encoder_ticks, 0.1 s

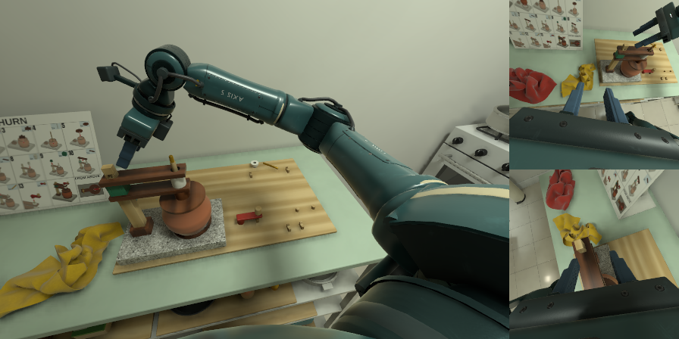R joints 84 27 -65 91 -95 74 -1, 546 -10 278, 29 53 -79, 88 -47 1, 54. L joints 67 78 -23 124 -77 85 12, 400 280 389, 57 -41 -71, -58 -81 0, 36. Torso joints 439. Base. Head -32 39. Camera 102 -45 518, 66 -42 -63, -53 -84 0
3005,2361,1305,3079,968,2895,2034,54,2812,2935,1787,3454,1171,3021,2188,36,439,0,0,2048,1680,2488

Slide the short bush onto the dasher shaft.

2987,2464,1308,3148,907,2874,2133,46,2811,2936,1787,3454,1171,3020,2188,36,439,0,0,2048,1680,2488
